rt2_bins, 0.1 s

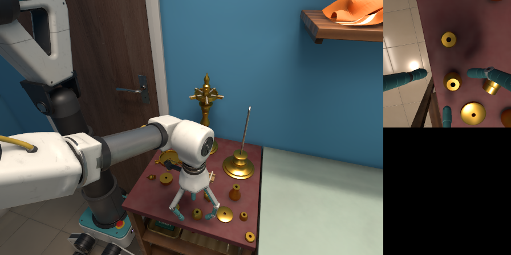R 519 -114 52, 0 1 -100, 64 77 1, 74, tips 0 -44 200, 38 22 200, -38 22 200. Camera 619 -445 638, -24 76 -60, 95 30 -1

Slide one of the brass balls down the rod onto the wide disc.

0 128 128 122 128 128 128 179 128 130 128 128 128 128 128 128 128
